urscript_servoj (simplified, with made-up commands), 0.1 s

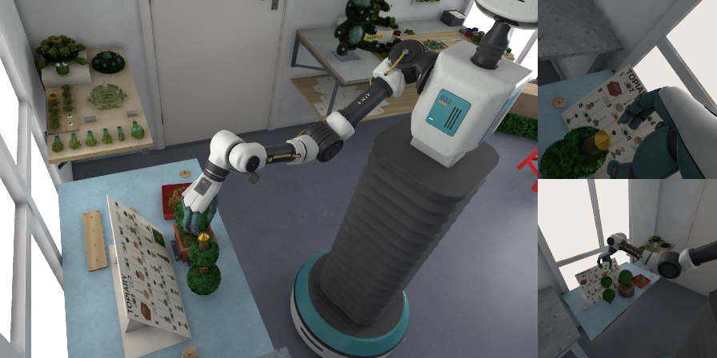R joints 45 9 65 16 -72 -14, 666 -283 363, 3 1 -100, 98 17 4, 48, tips 15 15 125, 24 78 126, 7 78 125, -10 40 66, -21 39 59. Torso joints 455. Base. Camera 1036 241 1197, -53 -46 -71, -73 68 11
servoj([0.7913, 0.1500, 1.1291, 0.2729, -1.2587, -0.2374])
rq_move(128)
set_thumb([0.015, 0.015, 0.125])
set_index([0.024, 0.078, 0.126])
set_middle([0.007, 0.078, 0.125])
set_ring([-0.010, 0.040, 0.066])
set_little([-0.021, 0.039, 0.059])
set_torso([0.455])
set_base([0.000, 0.000, 0.0000])

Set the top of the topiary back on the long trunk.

servoj([0.7862, 0.1289, 1.1128, 0.2549, -1.2210, -0.2345])
set_middle([0.007, 0.079, 0.125])
set_little([-0.022, 0.039, 0.059])
set_base([0.000, 0.000, 0.0001])
